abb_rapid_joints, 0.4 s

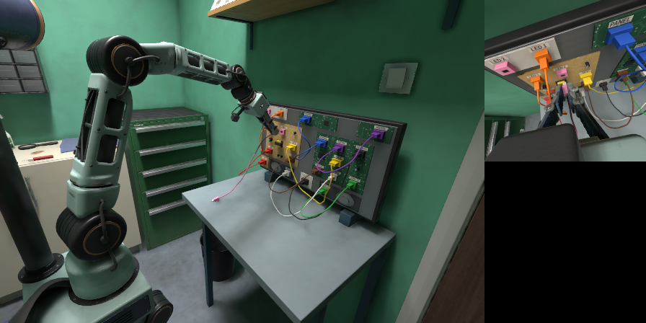R joints -9 14 -2 87 -17 36 25, 692 33 278, 71 -9 -70, -14 -99 -1, 12. Torso joints 147. Base. Camera -14 -516 488, 65 67 -37, 72 -69 2
MoveAbsJ [-9.0,13.7,-2.1,86.7,-16.9,36.4,25.2], vmax, fine, tool0;
g_MoveTo 11.9;
Set_torso [147.3];
Set_base [0.0,0.0,0.0];

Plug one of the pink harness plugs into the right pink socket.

MoveAbsJ [-8.7,15.6,-2.1,84.7,-17.0,35.3,24.8], vmax, fine, tool0;
g_MoveTo 0.1;
